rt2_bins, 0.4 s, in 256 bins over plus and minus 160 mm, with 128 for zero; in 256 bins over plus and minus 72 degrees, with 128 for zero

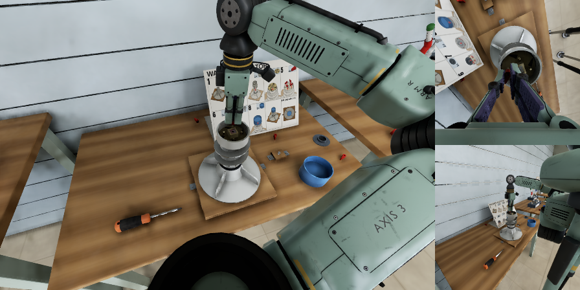R 635 -29 274, 1 0 -100, -100 3 -1, 10. Base. Head 2 49. Camera 234 3 607, 66 2 -75, 3 -100 0

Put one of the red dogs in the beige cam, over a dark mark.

0 128 128 127 128 128 129 239 128 128 128 128 128
